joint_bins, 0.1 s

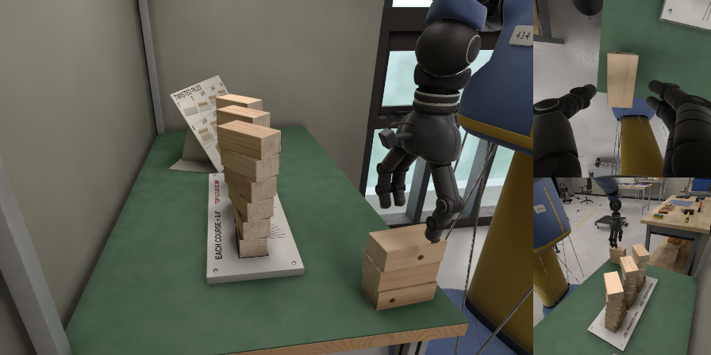R joints 114 3 -114 115 -60 13 -67, 569 149 185, -1 0 -100, -6 -100 0, 85, tips 0 -55 177, 15 53 178, -15 53 178. Torso joints 645. Base. Camera 961 539 486, -29 -86 -43, -95 32 0

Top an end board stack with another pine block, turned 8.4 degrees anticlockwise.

128 128 128 128 128 128 128 144 128 128 128 128 128 128 128 128 128 128 128 128 128
